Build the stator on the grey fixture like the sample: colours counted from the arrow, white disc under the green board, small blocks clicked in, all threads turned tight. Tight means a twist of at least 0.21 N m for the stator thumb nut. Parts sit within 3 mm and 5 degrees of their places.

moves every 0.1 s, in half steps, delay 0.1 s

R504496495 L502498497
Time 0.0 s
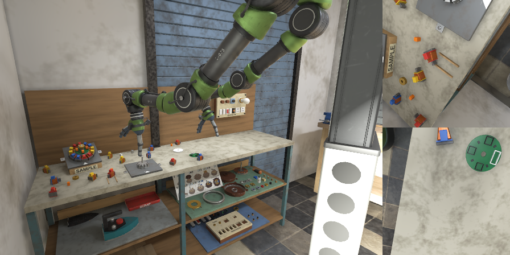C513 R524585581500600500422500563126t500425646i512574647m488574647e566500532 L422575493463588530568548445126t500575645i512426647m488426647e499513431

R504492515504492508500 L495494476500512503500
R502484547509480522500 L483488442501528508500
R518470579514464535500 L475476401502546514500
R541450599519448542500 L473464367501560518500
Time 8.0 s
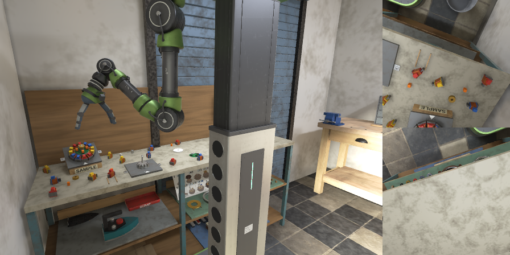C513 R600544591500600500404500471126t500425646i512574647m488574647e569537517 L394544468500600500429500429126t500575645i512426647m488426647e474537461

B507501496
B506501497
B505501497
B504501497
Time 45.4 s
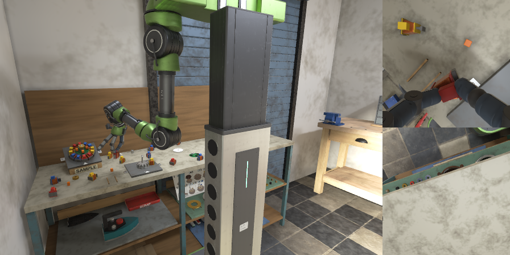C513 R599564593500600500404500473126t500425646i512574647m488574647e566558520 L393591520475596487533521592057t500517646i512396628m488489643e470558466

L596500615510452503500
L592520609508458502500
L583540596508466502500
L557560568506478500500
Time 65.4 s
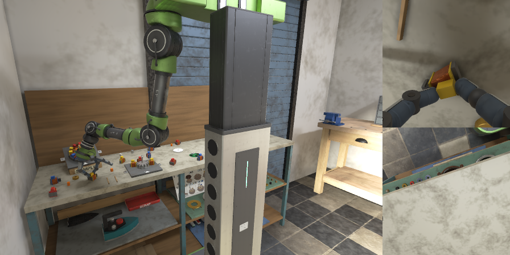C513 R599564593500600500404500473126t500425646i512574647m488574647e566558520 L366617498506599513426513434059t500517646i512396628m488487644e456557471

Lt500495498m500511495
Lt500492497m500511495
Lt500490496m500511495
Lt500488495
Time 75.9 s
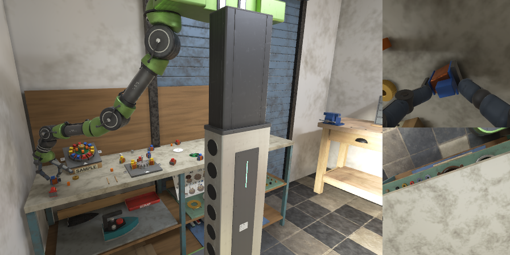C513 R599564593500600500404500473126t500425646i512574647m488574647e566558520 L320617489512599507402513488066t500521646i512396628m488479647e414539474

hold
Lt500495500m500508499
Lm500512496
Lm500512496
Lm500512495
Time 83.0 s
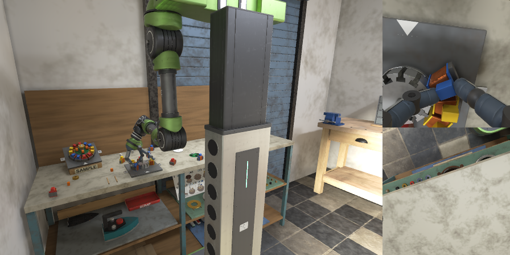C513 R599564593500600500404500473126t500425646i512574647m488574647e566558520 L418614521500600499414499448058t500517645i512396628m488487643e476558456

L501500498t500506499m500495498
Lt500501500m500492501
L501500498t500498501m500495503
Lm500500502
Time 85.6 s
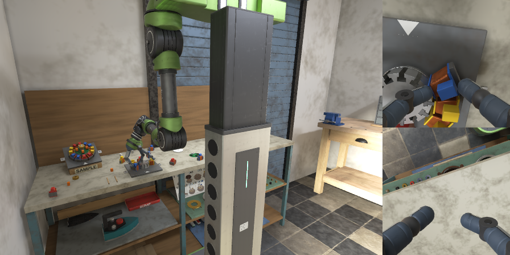C513 R599564593500600500404500473066t500479645i512604628m488522647e566558520 L418614521500600500414499448066t500521645i512396628m488480646e476558456

Lm500504499
R499498498 Lm500503499
Lm500502499
Lm500501499
R499498498 Lm500501499
Lm500501500
Lm500501500
Lm500501501
R494500498 L501494498
R466502509502496501500 L501468496
R431508522502492499500 L498434493500498500500m500502500
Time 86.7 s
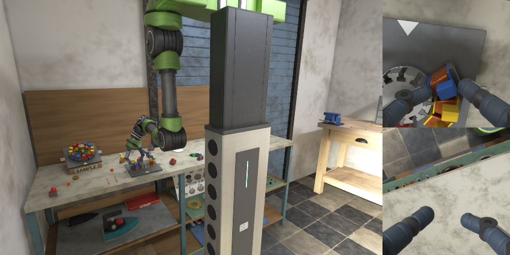C513 R599564593500600500404500473066t500479645i512604628m488522647e566558520 L418613521500600499414499448066t500521645i512396628m488479647e476558456

R393514538503486497500 L491400481500496500500m500501500
R368518548505482497500 L481380465500492500500
R354518554507476498500 L466380438500490500500m500499500
R347520556509474498500 L454392414500486500500
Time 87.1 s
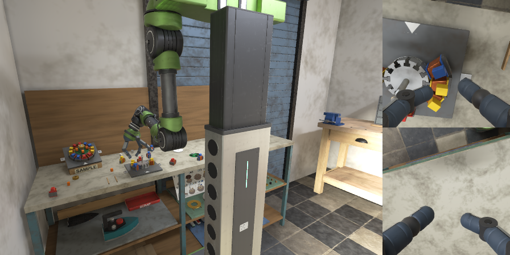C513 R581567600502600502406502465066t500479645i512604628m488522647e567558520 L416598518499600500416499446065t500521645i512396628m488480647e477558456

R345520556509470498500 L445406393501484498500
R344520558509468496500 L440416383500484500500
R344520558511466499500 L437422378500484500500
R342520557511466499500 L435426378500484500500
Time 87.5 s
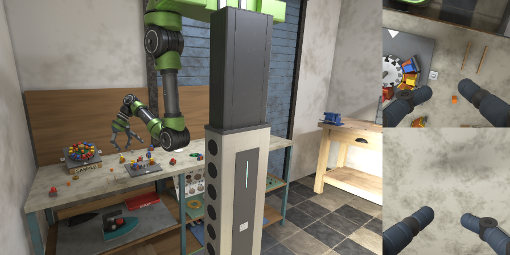C513 R556570610504600507413506450066t500479645i512604628m488522647e565558525 L407582501500600501421501439066t500521645i512396628m488479647e479557457

R342520557513464499500 L435426379498484499500
R342520557513464499500 L437430384498486501500
R344520558512464501500 L446438397498490501500
R344520558512464501500 L458450415498492501500
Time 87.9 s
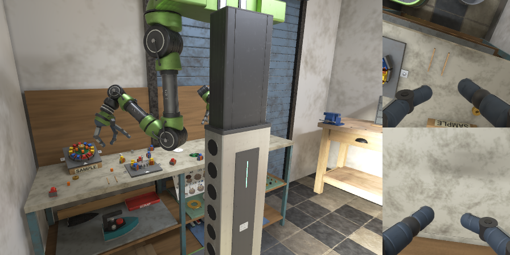C513 R531574620503599514425511435066t500479645i512604628m488522647e559557533 L396570482501600501426501433066t500521645i512396628m488479647e477558462

R346520558512464501500 L472466444
R346520558512466501500
R346520558510468503500
R346520560510470503500 L501498496
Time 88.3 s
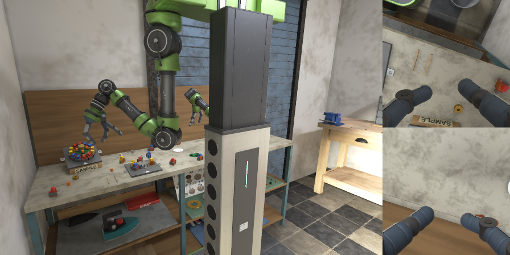C513 R505577629500598520439516422066t500479645i512604628m488522647e549554541 L391565473500600500428500431066t500521645i512396628m488479647e472558465

R348518559509472505500
R353518558509474505500
R371516551507480504500
R395512541505486504500
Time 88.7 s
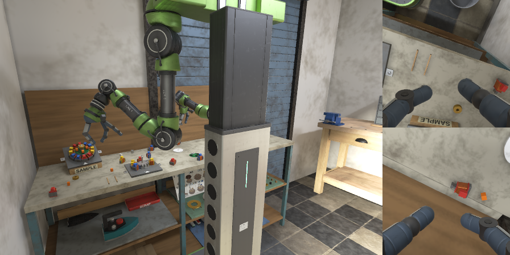C513 R480581639496597524451519415066t500479645i512604628m488522647e536548550 L391565473500600500428500431066t500521645i512396628m488479647e472558465

R434506527
R469502514501496502500
hold
hold
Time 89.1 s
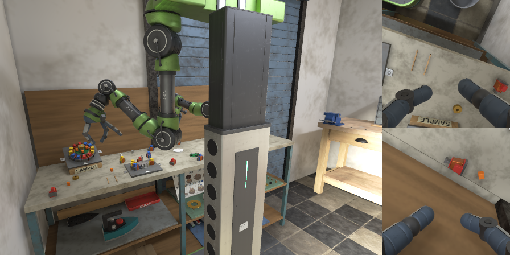C513 R469582643494597525455520413066t500479645i512604628m488522647e528542556 L391565473500600500428500431066t500521645i512396628m488479647e472558465

hold
hold
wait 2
R504498501 L502498501
R506498502
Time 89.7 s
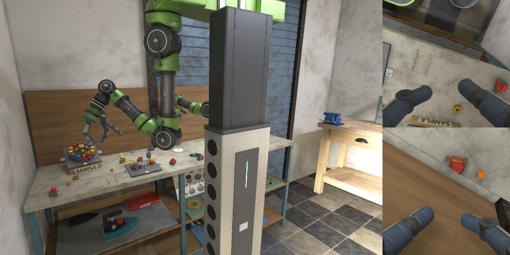C513 R468582643493597525455520413066t500479645i512604628m488522647e528542556 L391565473500600500428500431066t500521645i512396628m488479647e472558465

hold
hold
hold
hold
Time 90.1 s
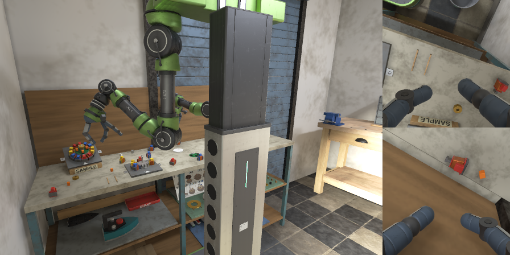C513 R469582644493597525455520413066t500479645i512604628m488522647e528542556 L391565473500600500428500431066t500521645i512396628m488479647e472558465

R502502499 L502502499
R502514499e499514502 L502514499e500514500
R502532499e498532501 L504532499e500532500
R502550499e499548502 L504550499e500548500
R502562501e499554502 L502562499e504556499
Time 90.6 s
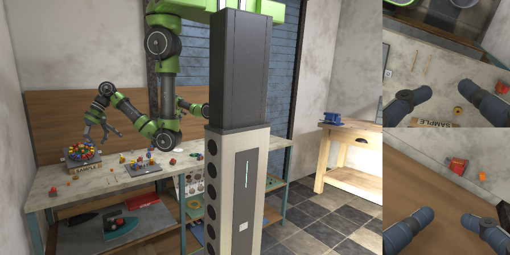C513 R469586644493597525455520413066t500479645i512604628m488522647e528544556 L391568473500600500428500431066t500521645i512396628m488479647e472560465

R502564501e499556502 L502564499e504556499
R502562499e500556500 L502562499e502556499
R502556499e500556500 L502556499e500556500
R502552499e499554502 L502554499e498556501
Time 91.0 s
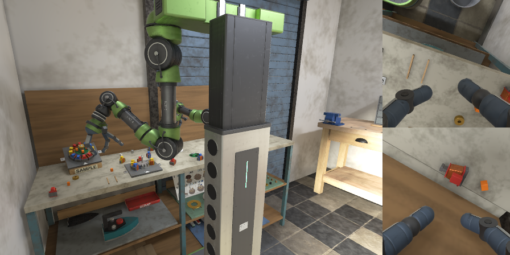C513 R469596644493597525455520413066t500479645i512604628m488522647e528553556 L391579473500600500428500431066t500521645i512396628m488479647e473569464

R502552499e498554501 L502552499e498556501
R501550498e498554501 L502550499e496556501
R501540498e498554501 L502540499e489556503
R502524501 L502524499
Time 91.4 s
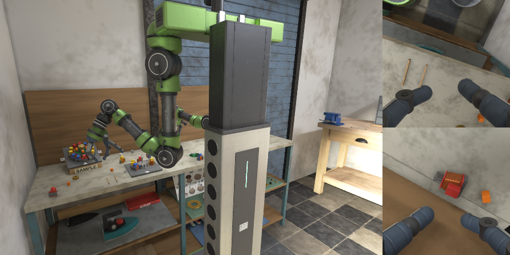C513 R469605644493597525455520413066t500479645i512604628m488522647e528562556 L391588473500600500428500431066t500521645i512396628m488479647e473578464

hold
hold
R502500499
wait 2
R503522497
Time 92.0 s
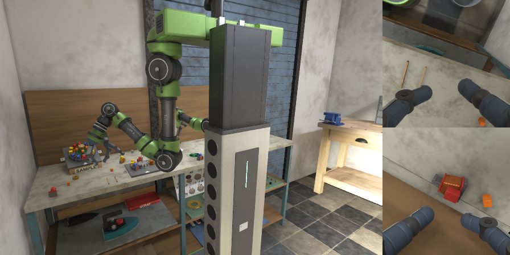C513 R469607644493597525455520413066t500479645i512604628m488522647e528567556 L391590473500600500428500431066t500521645i512396628m488479647e472583465

R505542495500502500500
R508554494
R505550495
R505534495
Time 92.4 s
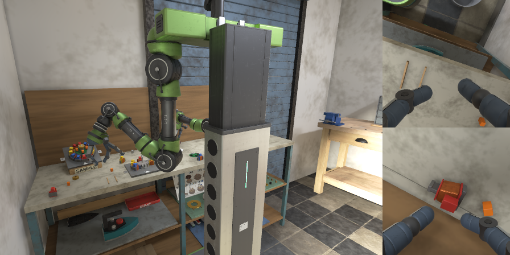C513 R469612643494597525455520413066t500479645i512604628m488522647e528568555 L391590473500600500428500431066t500521645i512396628m488479647e472583465

hold
hold
hold
hold
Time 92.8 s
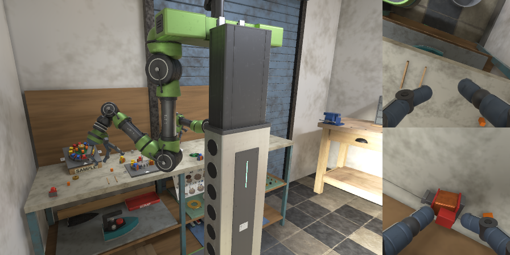C513 R470617643494597525455520413066t500479645i512604628m488522647e529568555 L391590473500600500428500431066t500521645i512396628m488479647e472583465

Rt500505500m500493500
Rm500488496
Rm500488496
Rm500488496
Rt500502500m500489495
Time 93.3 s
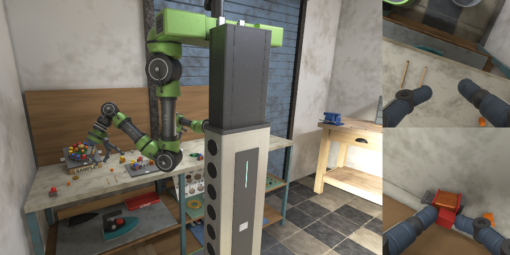C513 R470617643494597525455520413058t500483645i512604628m488513645e529568555 L391590473500600500428500431066t500521645i512396628m488479647e472583465

Rt500504500m500489495
Rt500506499m500489495
Rt500509499m500489495
Rt500511497
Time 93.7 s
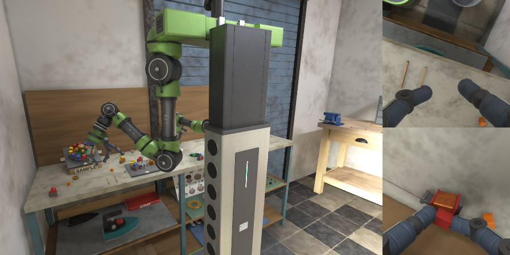C513 R470617643494597525455520413058t500482647i512604628m488510643e529568555 L391590473500600500428500431066t500521645i512396628m488479647e472583465

Rt500513496
hold
hold
R501464498
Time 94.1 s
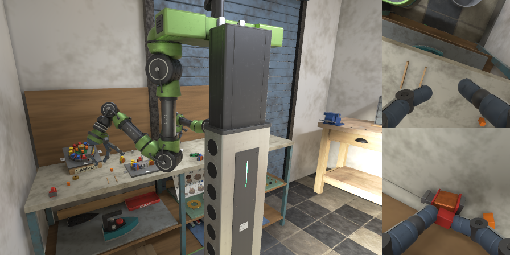C513 R470617643494596526455520413057t500483647i512604628m488511644e529568555 L391590473500600500428500431066t500521645i512396628m488479647e472583465

R501426498500498500500
R497382489502488501500
R494364469501476498500
R482380431501466498500
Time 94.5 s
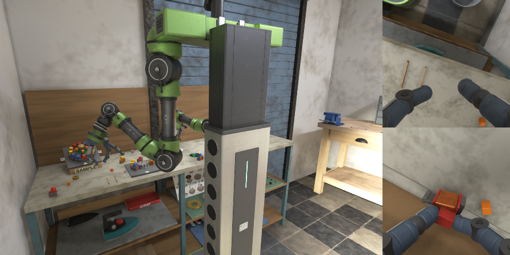C513 R469607643493596526456520412056t500484646i512604628m488512644e529568555 L391590473500600500428500431066t500521645i512396628m488479647e472583465

R471410392501458498500
R462448362502454499500
R456474348502448499500
R456492342503444497500
